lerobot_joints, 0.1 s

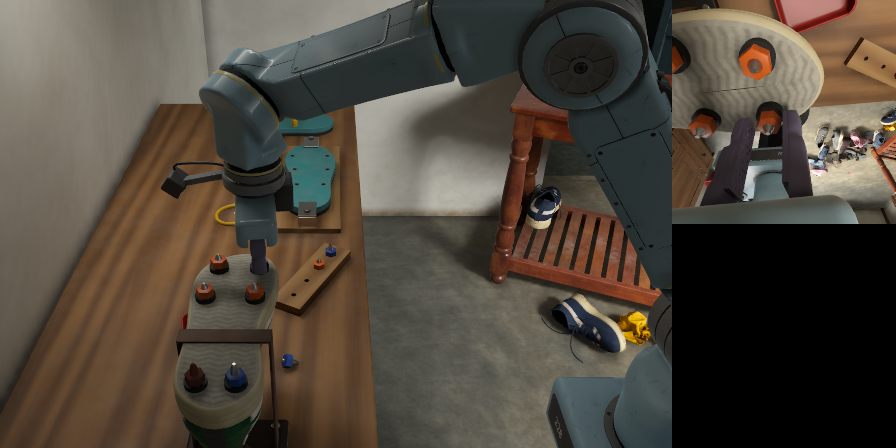R joints -4 28 -21 88 -11 78 132, 582 -92 207, 0 0 -100, 12 -99 0, 26. Torso joints 424. Camera 491 570 681, 0 -83 -55, -100 0 1
{"j1.pos": -4.1, "j2.pos": 28.3, "j3.pos": -20.9, "j4.pos": 87.5, "j5.pos": -11.4, "j6.pos": 77.8, "j7.pos": 132.1, "grip.pos": 36, "t1.pos": 423.8}

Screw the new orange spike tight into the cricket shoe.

{"j1.pos": 0.3, "j2.pos": 28.3, "j3.pos": -14.1, "j4.pos": 86.4, "j5.pos": -14.7, "j6.pos": 77.9, "j7.pos": 107.9, "grip.pos": 36, "t1.pos": 423.5}
